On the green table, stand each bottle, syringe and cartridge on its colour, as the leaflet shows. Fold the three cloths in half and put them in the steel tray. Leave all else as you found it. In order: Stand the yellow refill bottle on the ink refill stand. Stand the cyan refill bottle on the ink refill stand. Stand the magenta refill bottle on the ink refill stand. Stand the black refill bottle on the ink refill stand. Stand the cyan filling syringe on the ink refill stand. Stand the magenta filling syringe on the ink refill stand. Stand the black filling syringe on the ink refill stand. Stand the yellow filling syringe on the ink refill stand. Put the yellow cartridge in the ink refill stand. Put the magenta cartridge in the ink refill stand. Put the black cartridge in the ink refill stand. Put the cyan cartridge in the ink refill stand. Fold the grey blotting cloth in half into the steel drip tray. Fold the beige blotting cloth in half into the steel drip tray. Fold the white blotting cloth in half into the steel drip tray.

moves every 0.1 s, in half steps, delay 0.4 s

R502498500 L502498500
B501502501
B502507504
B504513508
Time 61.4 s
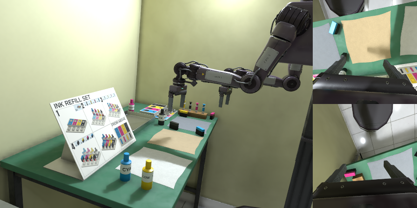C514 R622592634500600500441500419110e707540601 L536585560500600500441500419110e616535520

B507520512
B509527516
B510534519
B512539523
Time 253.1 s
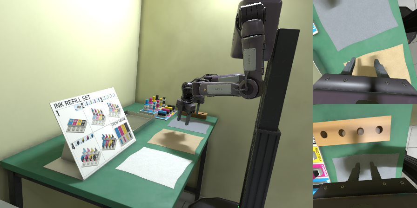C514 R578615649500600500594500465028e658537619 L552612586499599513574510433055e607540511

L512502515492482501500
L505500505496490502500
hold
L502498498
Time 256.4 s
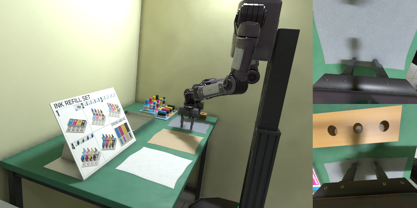C514 R578625649500600500594500465050e657537625 L559625599500600500594500465051e598540524

R500504498 L502504498
R502504498 L502504498
R502502498 L500504498
R502502498
L500504498
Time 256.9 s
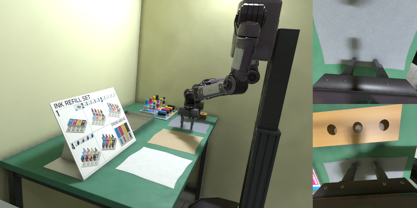C514 R578626649500600500594500465050e657537625 L559626599500600500594500465051e598540524

hold
hold
R500502498500500498497 L500504498500500500497
hold
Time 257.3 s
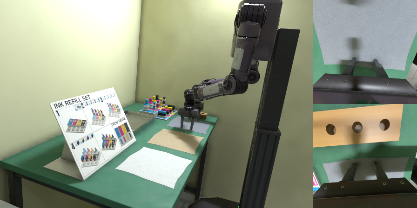C514 R578626649500600500594500465050e657537626 L559626599500600500594500465051e598539524

hold
hold
R504502498500500500497 L502504498502500500497
hold
R504502498500500500497 L502504498500502500497
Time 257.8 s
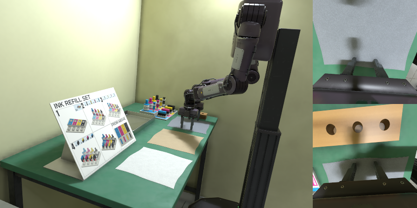C514 R578626649500600500593500465047e656537626 L559626599500600500594500465048e598539524

hold
R502502498500500500497 L502504498500500500497
hold
R502502498500500500497 L502504498500500500497
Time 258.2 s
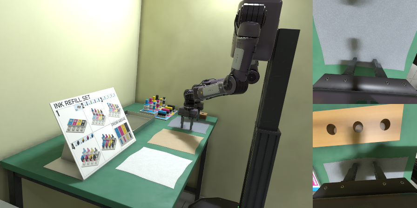C514 R578626649500600500594500465043e657537626 L559626599500600500593500464044e598539524

hold
R502502498500500500497 L502504498500500500497
hold
R502502500500500500497 L503504496500500500497
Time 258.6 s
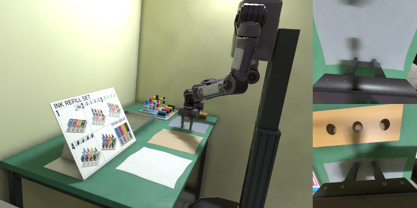C514 R578626649500600500594500465038e657537626 L559626599500600500593500464040e598539524

hold
R502502498500500500497 L501504496500500500497
hold
R502502498500500500497 L502504498500500500497
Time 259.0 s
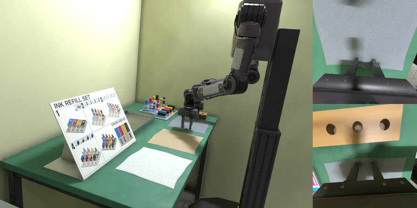C514 R578626649500600500594500465034e657537626 L559626599500600500593500464036e598539524

hold
R502502498500500500497 L502504498500500500497
hold
R502502500500500500497 L501504496502500500497
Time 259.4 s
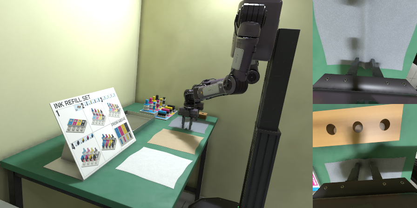C514 R578626649500600500594500465029e657537626 L559626599500600500593500464032e598539524

hold
R502502498500500500497 L501504496500500500497
hold
R502502498500500500497 L502504498500500500497
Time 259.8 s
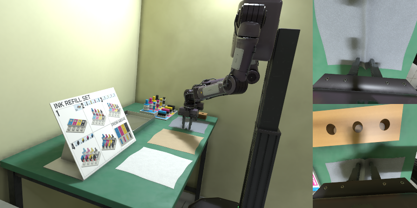C514 R578626649500600500594500465024e657537626 L559626599500600500593500464027e598539524

hold
R502502498500500500497 L502504498500500500497
hold
R502502500500500500497 L501504496500500500497
